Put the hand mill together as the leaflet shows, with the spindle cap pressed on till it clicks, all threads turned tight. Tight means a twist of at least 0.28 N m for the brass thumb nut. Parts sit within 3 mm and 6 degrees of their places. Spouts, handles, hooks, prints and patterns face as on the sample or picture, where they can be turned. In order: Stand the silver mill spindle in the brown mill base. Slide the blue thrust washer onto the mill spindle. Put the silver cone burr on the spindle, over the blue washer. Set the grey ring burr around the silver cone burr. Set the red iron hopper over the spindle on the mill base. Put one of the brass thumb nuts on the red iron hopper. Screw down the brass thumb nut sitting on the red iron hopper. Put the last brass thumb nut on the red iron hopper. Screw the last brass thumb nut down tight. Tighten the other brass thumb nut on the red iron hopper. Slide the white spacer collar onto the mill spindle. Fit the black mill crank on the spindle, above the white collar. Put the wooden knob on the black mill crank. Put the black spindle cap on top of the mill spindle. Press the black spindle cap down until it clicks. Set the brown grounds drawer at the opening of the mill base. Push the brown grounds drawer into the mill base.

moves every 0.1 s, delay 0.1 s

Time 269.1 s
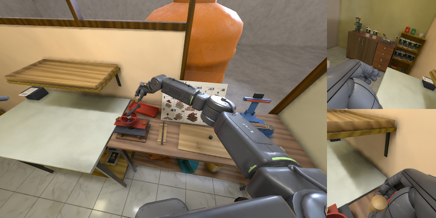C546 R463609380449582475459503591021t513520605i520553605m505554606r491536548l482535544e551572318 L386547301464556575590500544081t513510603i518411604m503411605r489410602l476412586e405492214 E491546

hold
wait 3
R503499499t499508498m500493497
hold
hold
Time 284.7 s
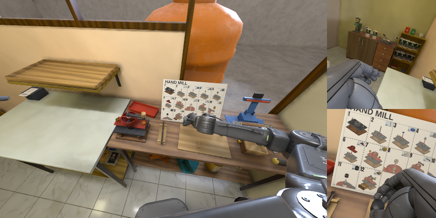C546 R532629350457589516535500594015t512524605i520552605m505552606r492536548l482534544e612580287 L386546302464556575590500544081t513510603i518411604m503411605r489410602l476412586e404492215 E491546

R435464506500482501500
R435464507500482501500
R435463507500482501500
R434463507500481501500e456490536
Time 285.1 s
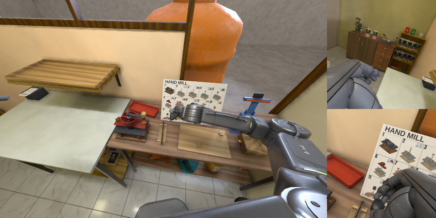C546 R512618352455589507516500599015t512524605i520552605m505552606r492536548l482534544e601580298 L386546302464556575590500544081t513510603i518411604m503411605r489410602l476412586e404492215 E491546

R434463507500481500500
R435463507501482500500
R435463506501482500500
R435463506501482501500
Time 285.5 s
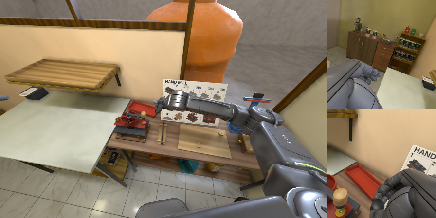C546 R491606355454589498496500600015t512524605i520552605m505552606r492536548l482534544e587577309 L386546302464556575590500544081t513510603i518411604m503411605r489410602l476412586e404492214 E491546

R435464506500482501500e446480523
R434467507500482501500e443478520
R433474507500482501500
R435492507501483501500
